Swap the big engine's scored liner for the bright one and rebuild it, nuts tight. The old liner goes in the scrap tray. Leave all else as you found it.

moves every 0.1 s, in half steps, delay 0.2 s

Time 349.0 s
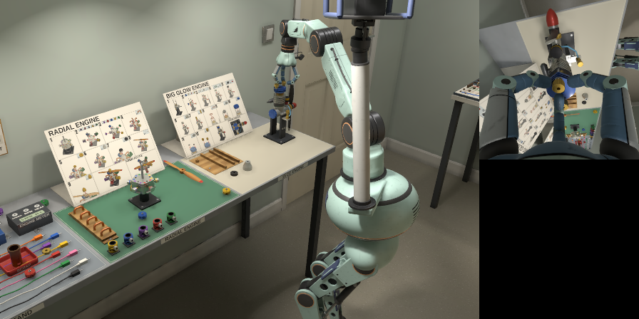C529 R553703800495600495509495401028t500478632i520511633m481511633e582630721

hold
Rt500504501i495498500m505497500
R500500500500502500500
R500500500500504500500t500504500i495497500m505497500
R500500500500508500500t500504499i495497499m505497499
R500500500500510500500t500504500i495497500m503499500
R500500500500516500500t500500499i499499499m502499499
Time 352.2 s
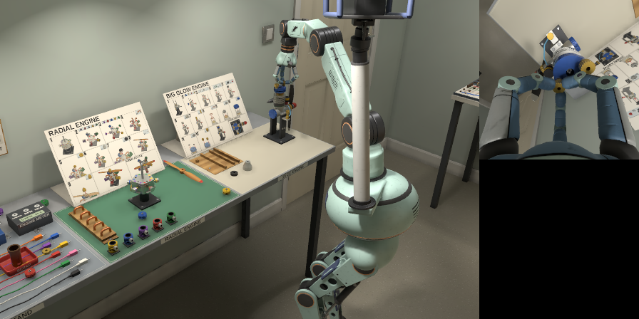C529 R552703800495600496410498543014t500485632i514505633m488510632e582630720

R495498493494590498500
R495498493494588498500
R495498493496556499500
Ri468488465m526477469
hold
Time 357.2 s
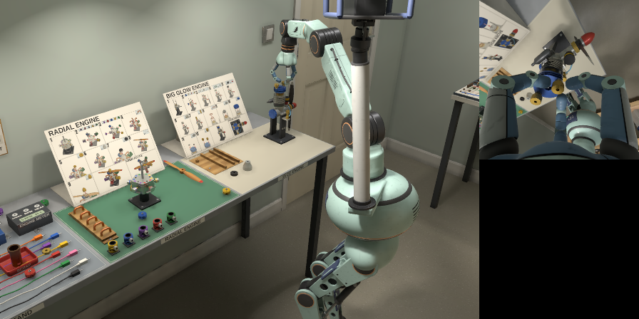C529 R553703801495600495592502461028t500478633i517511632m480514633e582631721

Ri501500500m504499500
hold
hold
Rt500505500i496497500m505497500
hold
Rt500505500i496497500m505497500
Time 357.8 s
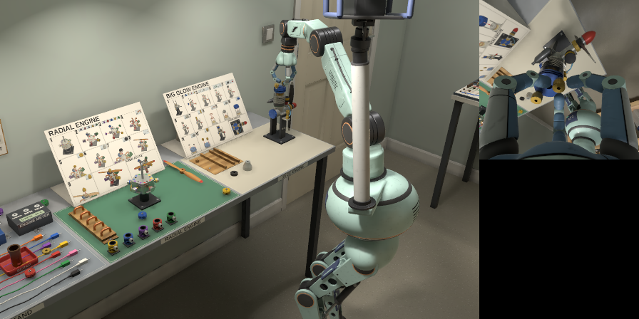C529 R553703800495600495592502462027t500478633i518511633m482511633e582630720

Rt500502500i495498500m505497500
Rt500499500i498499500m502499500
R500500500t500509493i488493490m512493490
Rt500519486i477487478m523487477
Rt500524479i471484467m529483466
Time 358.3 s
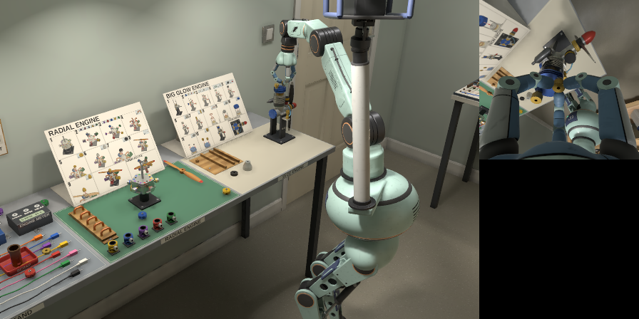C529 R553703800496600495592502462015t500483633i513507633m487508633e582630720

R500498500500508500500t500523481m528483468
R500498500500524500500i472483468
R502498501497542500500
R505498504496562499500
R506500505495574496500
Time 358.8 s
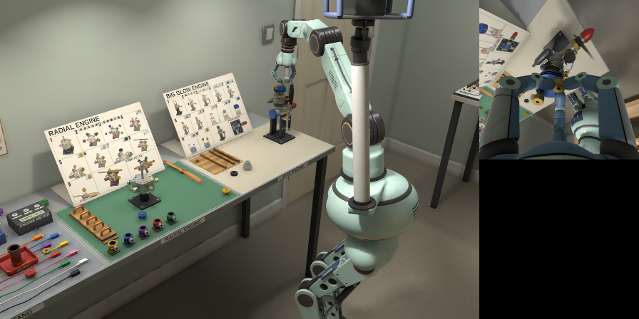C529 R553703800495600495584502446014t500484632i514506632m489509632e582630720

R506500505495578496500
R507500504497560497500i469488467m525479468
R507500504498530499500
Ri468491468m523476468
hold
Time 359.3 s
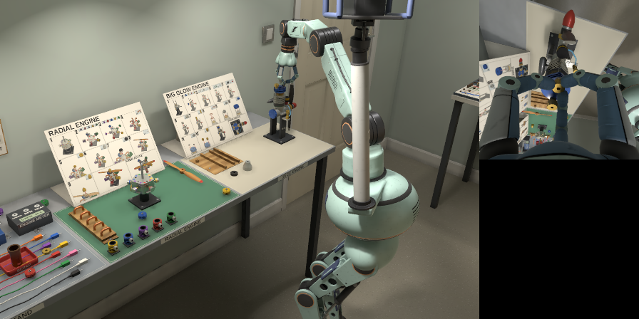C529 R553703800495600495546498411015t500484632i516502632m491513632e582630721

hold
Rt500513491i481493486m515486485
Rt500501500i499500500m501500500
Rt500498500i502501500m499501500
Rt500496500i504502500m497502500
Rt500494499i505505500m494501499
Rt500495500i503506501m493500500
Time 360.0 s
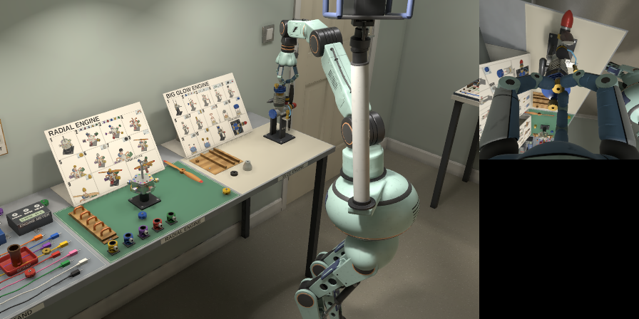C529 R553703800495600495545497411018t500483633i516502632m490514633e582630721

Rt500498500i501505501m493497500
Ri500504501m496497501
R498500499t500501500i499502500
R494500498m500499500
R494500498i500501500
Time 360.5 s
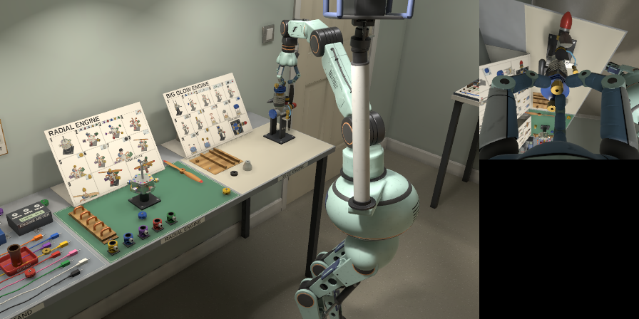C529 R554703800495600495545498411027t500478632i519509633m481512633e582630721

R496500499
Rm500499500
hold
hold
R500484500t500499500
R501472498502494501500
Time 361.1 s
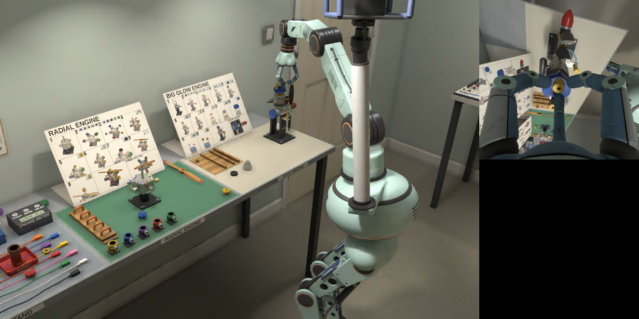C529 R553703800495600495545497411027t500479632i519510633m481511633e582630721

R500472497504462501500
R498480496504428501500
R495486496506404500500
R495490496506394500500
R494494495504394501500
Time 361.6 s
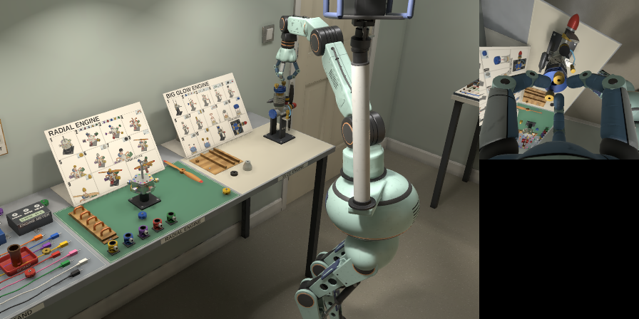C529 R552697800496600496574500433028t500478632i519510633m481511633e582629719

R494496495504394501500
R494496495504390501500
R495496493504390501500
R495496493504394501500
R494496495504392501500
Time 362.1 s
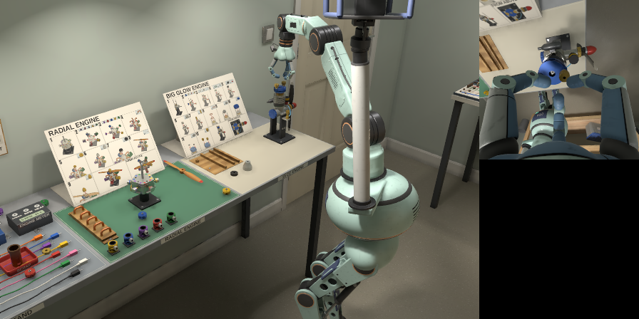C529 R551696798498600498596503528028t500478632i519510633m481511633e581627717

R492498494504390498500
R492500494503392497500
R494500495501394498500
R495500493501392498500
R495500493501392498500
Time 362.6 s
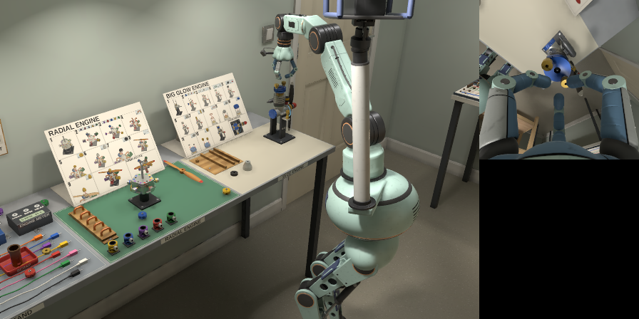C529 R549695797499600499527501596028t500478632i519510633m481511633e580626715

R492498494501392498500
R492500494503394497500
R492502494503392497500
R494502492500392497500
R495502493501390496500
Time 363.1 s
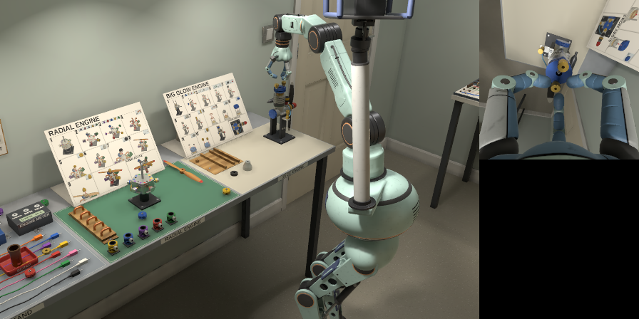C529 R547695795501600501433500574028t500478632i519510633m481511633e579624713

R494502495501390496500
R494502495501392496500
R494504495500390494500
R494506495500392494500
R494506495500392494500
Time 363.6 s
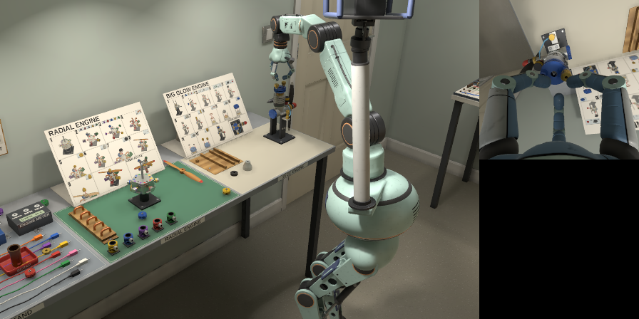C529 R546696793502600503402502481028t500478632i519511633m481511633e578623712

R495506493500392494500
R497506495498392493500
R497508497498392493500
R497514497498396493500
R497518497498408493500
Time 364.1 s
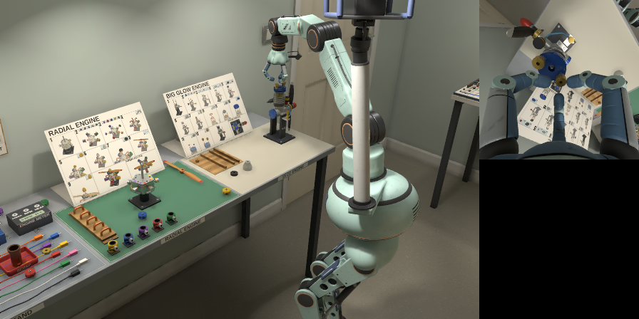C529 R545697792504600504464505407028t500478632i519511633m481511633e577623710

R497520497500444494500
R498522499
R498516499500498500500
R500506500
hold
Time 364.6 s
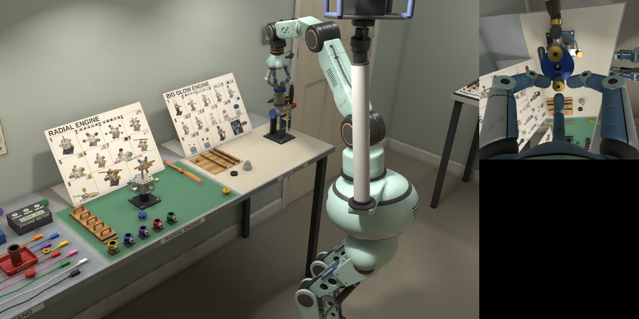C529 R544702791505600505518504402028t500478632i519511633m481511633e576623710

hold
Rt500505500i496498500m504498500
hold
Rt500505500i496498500m505498500
Rt500504500i496498500m505498500
Rt500499500i496498500m505497500
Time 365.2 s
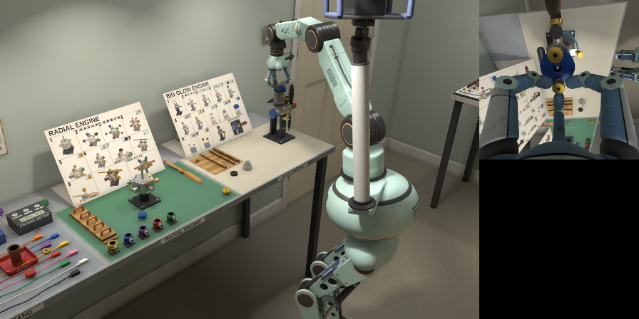C529 R544703791505600505517504402020t500482632i516509633m484509633e577623710

Ri495497500m500500499
Rt500509494i488493491m512492490
Rt500519486i477487477m523486477
R499500502500502500500t500520485i476486474m526485474
R499500502502514501500t500517488i479488479m524486478
